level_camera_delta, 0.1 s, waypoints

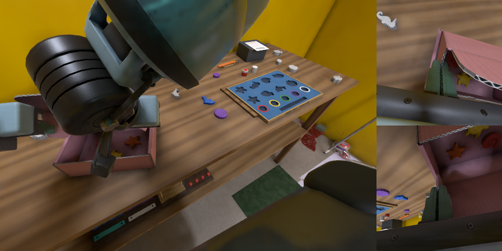R -113 260 245, -6 83 56, -100 -2 -8, 2. L -317 259 222, -8 82 57, 99 -1 15, 2. Base. Head -24 48. Camera 405, 0 74 67, 100 0 0

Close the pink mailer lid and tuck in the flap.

R500514491514499501498 L500516492513501503499 B500500500 E502501
